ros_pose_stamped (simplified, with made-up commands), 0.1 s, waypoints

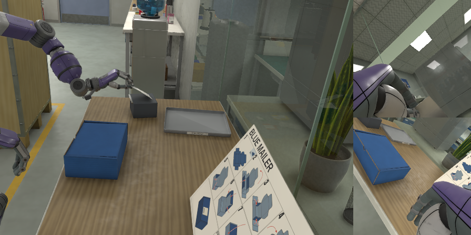R 401 -328 164, 0 0 -100, 86 51 0, 30, tips 15 25 124, 21 69 125, 4 70 125, -12 70 121. L 611 389 138, 87 24 -43, -41 -11 -90, 0, tips 15 -43 123, 20 -54 125, 4 -52 125, -12 -46 120. Base. Camera 778 -978 636, 3 90 -42, 100 0 8
right_pose: {position: {x: 0.4013, y: -0.3276, z: 0.1639}, orientation: {x: 0.497, y: 0.868, z: 0.000, w: 0.002}}
right_gripper: {position: 0.0299}
right_thumb: {thumb_x: 0.0151, thumb_y: 0.0246, thumb_z: 0.1244}
right_index: {index_x: 0.0212, index_y: 0.0694, index_z: 0.1252}
right_middle: {middle_x: 0.0040, middle_y: 0.0695, middle_z: 0.1253}
right_ring: {ring_x: -0.0123, ring_y: 0.0698, ring_z: 0.1212}
left_pose: {position: {x: 0.6105, y: 0.3888, z: 0.1377}, orientation: {x: -0.671, y: 0.514, z: -0.323, w: 0.426}}
left_gripper: {position: 0.0000}
left_thumb: {thumb_x: 0.0152, thumb_y: -0.0429, thumb_z: 0.1235}
left_index: {index_x: 0.0197, index_y: -0.0538, index_z: 0.1247}
left_middle: {middle_x: 0.0043, middle_y: -0.0520, middle_z: 0.1251}
left_ring: {ring_x: -0.0116, ring_y: -0.0462, ring_z: 0.1203}
base: {forward: 0.0000, left: 0.0000, turn_left: 0.000}

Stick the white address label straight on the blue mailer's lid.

right_pose: {position: {x: 0.4015, y: -0.3265, z: 0.1634}, orientation: {x: 0.497, y: 0.868, z: 0.002, w: 0.001}}
right_gripper: {position: 0.0296}
right_thumb: {thumb_x: 0.0152, thumb_y: 0.0251, thumb_z: 0.1242}
right_index: {index_x: 0.0212, index_y: 0.0684, index_z: 0.1247}
right_middle: {middle_x: 0.0040, middle_y: 0.0691, middle_z: 0.1249}
right_ring: {ring_x: -0.0123, ring_y: 0.0698, ring_z: 0.1213}
left_pose: {position: {x: 0.6297, y: 0.3938, z: 0.1830}, orientation: {x: -0.674, y: 0.511, z: -0.324, w: 0.424}}
left_gripper: {position: 0.0006}
left_thumb: {thumb_x: 0.0170, thumb_y: -0.0607, thumb_z: 0.1160}
left_index: {index_x: 0.0196, index_y: -0.0428, index_z: 0.1203}
left_middle: {middle_x: 0.0047, middle_y: -0.0450, middle_z: 0.1216}
left_ring: {ring_x: -0.0118, ring_y: -0.0452, ring_z: 0.1196}
base: {forward: -0.0001, left: -0.0002, turn_left: 0.000}
